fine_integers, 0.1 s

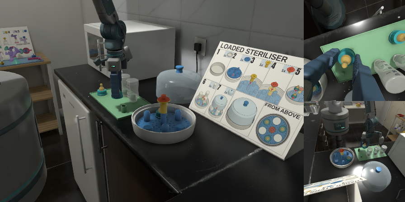R 566 148 72, 1 0 -100, 72 70 1, 41. Camera -10 -641 458, 64 65 -41, 71 -70 -1
56584,14768,7217,12172,28893,74,4138

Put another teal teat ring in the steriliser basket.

55172,9477,7686,10010,29758,-63,3350
